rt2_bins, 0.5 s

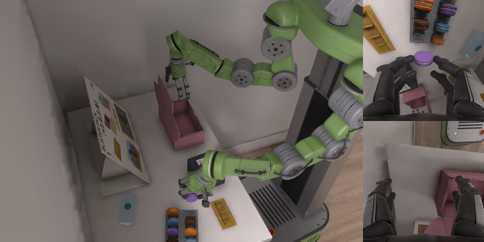R 386 -450 98, 0 0 -100, 0 100 0, 126, tips 18 -74 147, 18 74 147, -18 74 147, -18 -74 147. L 592 85 119, 12 -33 -94, 92 -32 23, 37, tips 18 27 147, 18 -27 147, -18 -23 146, -18 24 147. Base. Camera 930 678 1192, -31 -62 -72, -89 45 0

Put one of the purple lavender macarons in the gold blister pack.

0 128 128 128 128 128 128 0 128 128 128 128 128 128 128 128 128 128 128 128 65 118 139 120 140 180 187 128 129 128 128 128 128 128 128 128 128 128 128 128 128 128
